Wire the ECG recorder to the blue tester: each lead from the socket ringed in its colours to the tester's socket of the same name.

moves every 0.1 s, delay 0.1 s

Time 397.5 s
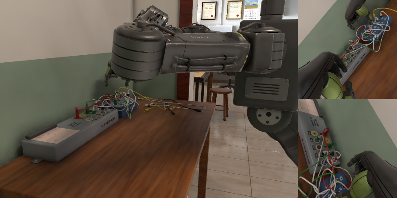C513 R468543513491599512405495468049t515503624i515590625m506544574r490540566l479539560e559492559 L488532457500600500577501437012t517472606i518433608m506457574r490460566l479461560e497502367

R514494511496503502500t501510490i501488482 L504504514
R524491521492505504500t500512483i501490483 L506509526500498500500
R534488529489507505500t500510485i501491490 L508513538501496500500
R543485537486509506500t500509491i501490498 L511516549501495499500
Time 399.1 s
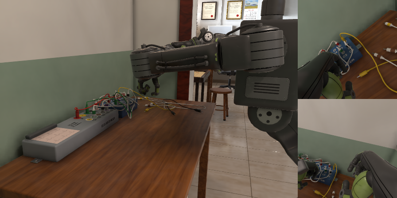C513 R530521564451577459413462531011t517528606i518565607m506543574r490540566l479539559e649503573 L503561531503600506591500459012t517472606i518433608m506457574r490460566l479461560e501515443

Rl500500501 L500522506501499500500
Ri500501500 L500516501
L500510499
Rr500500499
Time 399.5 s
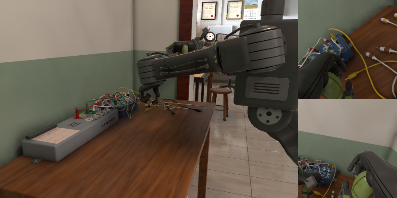C513 R531521566450576458414462533013t517527607i517567608m506543575r490540567l478539560e651503572 L504571536503600507592500461012t517472606i518433608m506457574r490460566l479461560e505521447

L500500499
hold
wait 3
R500498497 L500499498
R500498496 L500499497
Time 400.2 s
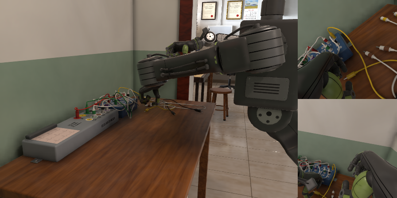C513 R531521566450576458414462533013t517527607i517567608m506543575r490540566l478539560e651503572 L504572536503600508592500461012t517472606i518433608m506457574r490460566l479461560e505522447

hold
L500498498
hold
hold
L497502498
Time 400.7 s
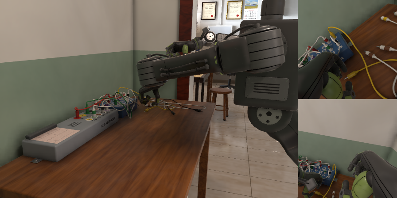C513 R531521565450576457414462533013t517527607i517567608m506543575r490540566l478539560e651503572 L504572536503600508592500461012t517472606i518433608m506457574r490460566l479461560e504522447

L494505498
L491508498500499500500
L490511498
L492512498501499500500
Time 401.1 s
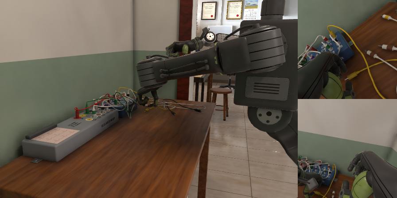C513 R531521565450576458414462533013t517527607i517567608m506543575r490540566l478539560e651503572 L501575535503600508592500461012t517472606i518433608m506457574r490460566l479461560e504523446

L495511498
L497509498
L498507498i499500500
hold
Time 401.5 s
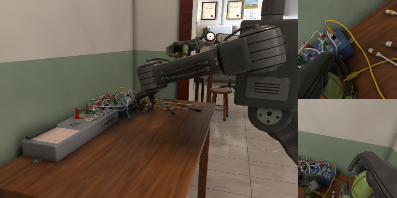C513 R531521565450576458414462533013t517527607i517567608m506543575r490540566l478539560e651503572 L499579535503600508592501462012t517472606i518434608m506457574r490460566l479461560e505525445

hold
hold
Lt501495500i501505500
hold
Li501505500
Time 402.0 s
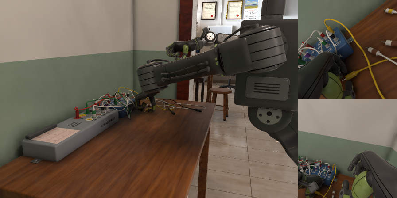C513 R531521565450576458414462533013t517527607i517567608m506543575r490540566l478539560e651503572 L499580535502600509592501462011t517472606i517435608m506457574r490460566l479461560e505526445

L500500499t500498500i500505500
Li500505500
Lt500498500i501505500
Lt500499500i500501500
